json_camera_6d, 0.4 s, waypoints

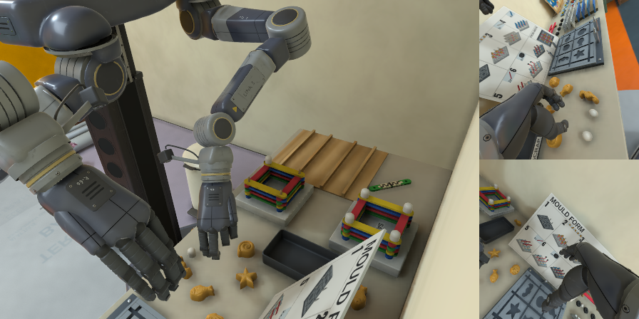R -129 124 434, 7 81 58, 90 20 -38, 96, tips 15 -12 123, 21 106 124, 4 106 125, -13 107 122, -28 104 102. L -54 176 722, 7 81 58, 3 -59 81, 27, tips 15 -26 124, 24 -67 126, 7 -68 126, -10 -40 66, -22 -39 59. Base. Camera 1397, -7 -81 -58
{"right": {"position": [-0.129, 0.124, 0.434], "rotation": [0.428, -0.552, 0.716, 0.901, 0.201, -0.384], "gripper": 0.096, "thumb": [0.015, -0.012, 0.123], "index": [0.021, 0.106, 0.124], "middle": [0.004, 0.106, 0.125], "ring": [-0.013, 0.107, 0.122], "little": [-0.028, 0.104, 0.102]}, "left": {"position": [-0.054, 0.176, 0.722], "rotation": [-0.997, 0.042, 0.061, 0.025, -0.586, 0.810], "gripper": 0.027, "thumb": [0.015, -0.026, 0.124], "index": [0.024, -0.067, 0.126], "middle": [0.007, -0.068, 0.126], "ring": [-0.010, -0.040, 0.066], "little": [-0.022, -0.039, 0.059]}, "base": [0.000, 0.000, 0.000]}

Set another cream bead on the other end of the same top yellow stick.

{"right": {"position": [-0.129, 0.124, 0.433], "rotation": [0.428, -0.552, 0.716, 0.901, 0.202, -0.383], "gripper": 0.096, "thumb": [0.015, -0.012, 0.123], "index": [0.021, 0.106, 0.124], "middle": [0.004, 0.106, 0.125], "ring": [-0.013, 0.107, 0.122], "little": [-0.028, 0.104, 0.102]}, "left": {"position": [-0.092, 0.166, 0.736], "rotation": [-0.889, 0.317, -0.330, -0.453, -0.497, 0.740], "gripper": 0.028, "thumb": [0.015, -0.025, 0.125], "index": [0.024, -0.068, 0.125], "middle": [0.007, -0.068, 0.126], "ring": [-0.010, -0.040, 0.066], "little": [-0.022, -0.039, 0.059]}, "base": [0.000, 0.000, 0.000]}
